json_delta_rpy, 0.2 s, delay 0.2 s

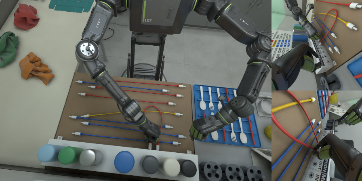R 645 1 35, 63 0 -78, -1 100 -1, 0, tips 17 37 125, 18 53 126, 6 44 71, -10 40 64, -21 39 57. L 632 198 126, 62 -4 -78, 6 100 -1, 9, tips 16 -30 124, 15 -65 126, 6 -43 74, -10 -40 66, -21 -39 59. Base. Camera 715 -95 810, -40 1 -92, -5 100 3

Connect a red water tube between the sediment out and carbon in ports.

{"right": {"position": {"x": 3.8, "y": -0.2, "z": 0.6}}}
